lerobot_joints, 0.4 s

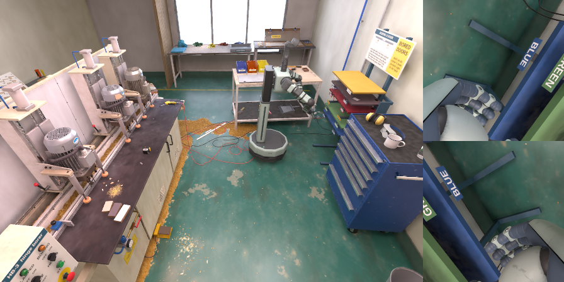R joints 62 24 52 89 -30 57 92, 538 -83 693, 98 17 9, 9 0 -100, 38, tips 12 14 104, 17 65 105, 3 65 105, -10 65 102. L joints 64 24 49 91 -27 59 94, 537 93 695, 98 -17 7, -8 -3 100, 38, tips 13 -15 104, 18 -65 105, 3 -65 105, -10 -65 102. Torso joints 683. Base. Camera -442 -2397 2047, -11 78 -61, 99 11 -4
{"right_j1.pos": 61.5, "right_j2.pos": 23.8, "right_j3.pos": 51.9, "right_j4.pos": 88.8, "right_j5.pos": -30.1, "right_j6.pos": 57.1, "right_j7.pos": 91.6, "right_grip.pos": 47, "right_thumb_x.pos": 12.2, "right_thumb_y.pos": 14.3, "right_thumb_z.pos": 104.0, "right_index_x.pos": 17.5, "right_index_y.pos": 64.7, "right_index_z.pos": 105.3, "right_middle_x.pos": 3.0, "right_middle_y.pos": 65.2, "right_middle_z.pos": 105.0, "right_ring_x.pos": -10.4, "right_ring_y.pos": 64.9, "right_ring_z.pos": 102.3, "left_j1.pos": 64.4, "left_j2.pos": 24.5, "left_j3.pos": 49.3, "left_j4.pos": 90.8, "left_j5.pos": -27.3, "left_j6.pos": 58.6, "left_j7.pos": 94.5, "left_grip.pos": 47, "left_thumb_x.pos": 13.1, "left_thumb_y.pos": -14.6, "left_thumb_z.pos": 104.2, "left_index_x.pos": 17.9, "left_index_y.pos": -64.9, "left_index_z.pos": 105.2, "left_middle_x.pos": 3.3, "left_middle_y.pos": -64.7, "left_middle_z.pos": 105.0, "left_ring_x.pos": -10.2, "left_ring_y.pos": -65.1, "left_ring_z.pos": 102.2, "t1.pos": 683.1, "forward.pos": 0.0, "left.pos": 0.0, "turn_left.pos": 0.0}

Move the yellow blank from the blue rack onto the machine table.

{"right_j1.pos": 61.0, "right_j2.pos": 23.3, "right_j3.pos": 51.7, "right_j4.pos": 87.8, "right_j5.pos": -30.4, "right_j6.pos": 56.7, "right_j7.pos": 91.9, "right_grip.pos": 48, "right_thumb_x.pos": 12.3, "right_thumb_y.pos": 15.2, "right_thumb_z.pos": 103.5, "right_index_x.pos": 17.6, "right_index_y.pos": 65.2, "right_index_z.pos": 105.1, "right_middle_x.pos": 3.0, "right_middle_y.pos": 65.1, "right_middle_z.pos": 105.1, "right_ring_x.pos": -10.5, "right_ring_y.pos": 65.1, "right_ring_z.pos": 102.2, "left_j1.pos": 63.7, "left_j2.pos": 24.0, "left_j3.pos": 49.1, "left_j4.pos": 89.6, "left_j5.pos": -27.7, "left_j6.pos": 58.2, "left_j7.pos": 94.6, "left_grip.pos": 47, "left_thumb_x.pos": 13.2, "left_thumb_y.pos": -14.6, "left_thumb_z.pos": 104.2, "left_index_x.pos": 18.1, "left_index_y.pos": -65.3, "left_index_z.pos": 105.2, "left_middle_x.pos": 3.3, "left_middle_y.pos": -64.8, "left_middle_z.pos": 104.9, "left_ring_x.pos": -10.3, "left_ring_y.pos": -65.1, "left_ring_z.pos": 102.2, "t1.pos": 724.3, "forward.pos": 0.2, "left.pos": 0.0, "turn_left.pos": 0.0}
